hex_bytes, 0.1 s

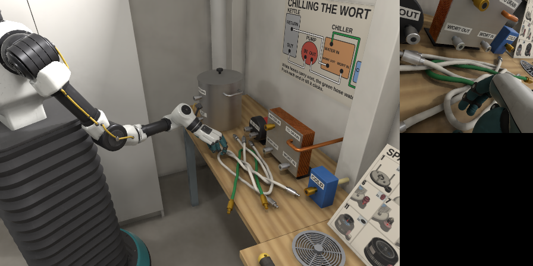R 40 686 1004, 22 97 5, 86 -17 -48, 28, tips 15 25 125, 24 68 125, 6 69 125, -10 40 66, -22 39 60. Base. Camera 726, -3 51 86, 100 5 0

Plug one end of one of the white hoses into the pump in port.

80680185F80D7FD802B52800800800800800800800800800800800800800800800800800800
